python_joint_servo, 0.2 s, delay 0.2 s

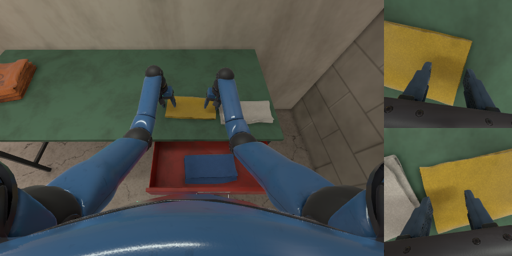R joints -7 36 67 10 -101 12, 639 -108 884, 2 17 -98, 5 98 17, 54. L joints -5 38 63 10 -100 4, 652 130 885, 0 -17 -99, 5 98 -17, 54. Torso joints 677. Base. Head 0 60. Camera 97 0 1586, 50 0 -87, 0 -100 0
right.servo_j([-0.123, 0.623, 1.178, 0.172, -1.758, 0.212])
right.gripper.move(0.054)
left.servo_j([-0.083, 0.669, 1.098, 0.174, -1.745, 0.067])
left.gripper.move(0.054)
torso.move(0.677)
base.move(0.000, 0.000, 0.000)
head.move(-0.001, 1.051)

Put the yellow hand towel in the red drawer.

right.servo_j([-0.130, 0.708, 1.010, 0.172, -1.686, 0.204])
left.servo_j([-0.069, 0.760, 0.919, 0.175, -1.670, 0.036])
